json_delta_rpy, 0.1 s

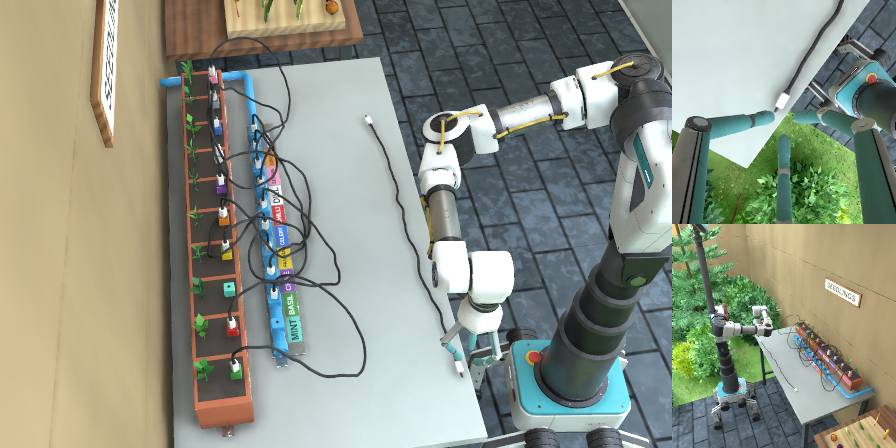R 363 200 880, 0 0 -100, -98 -22 0, 27, tips 0 -20 200, 17 10 200, -17 10 200. Base. Camera 643 979 2294, 0 -62 -78, -100 1 0

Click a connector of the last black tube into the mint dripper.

{"arm": {"position": {"x": 0.9, "y": -1.2, "z": -11.9}}}
